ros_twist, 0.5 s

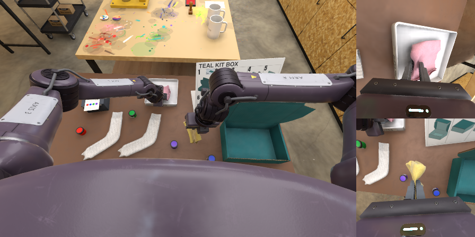R 360 -56 190, 16 14 -98, 14 -98 -12, 3. L 615 129 25, 52 -1 -85, 85 0 52, 18. Base. Camera 120 3 741, 45 2 -89, 5 -100 0

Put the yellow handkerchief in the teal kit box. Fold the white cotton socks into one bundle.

right_twist: {linear: {x: 0.000, y: 0.000, z: 0.000}, angular: {x: 0.00, y: 0.00, z: 0.00}}
right_gripper: {position: 0.003}
left_twist: {linear: {x: -0.020, y: 0.000, z: 0.037}, angular: {x: 0.00, y: 0.00, z: 0.00}}
left_gripper: {position: 0.022}
cmd_vel: {linear: {x: 0.000, y: 0.000}, angular: {z: 0.000}}
